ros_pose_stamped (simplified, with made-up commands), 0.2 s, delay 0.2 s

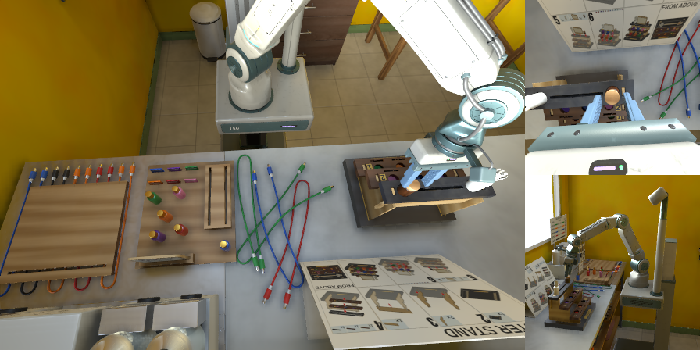R 489 372 243, 21 2 -98, 1 -100 -2, 40. Base. Camera 669 1 740, -40 3 -92, 6 100 1
pose: {position: {x: 0.4889, y: 0.3720, z: 0.2429}, orientation: {x: -0.994, y: -0.004, z: -0.107, w: 0.008}}
gripper: {position: 0.0402}
base: {forward: 0.0000, left: 0.0000, turn_left: 0.000}

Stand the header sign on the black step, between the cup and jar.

pose: {position: {x: 0.5011, y: 0.2946, z: 0.2557}, orientation: {x: -0.990, y: -0.098, z: -0.097, w: 0.010}}
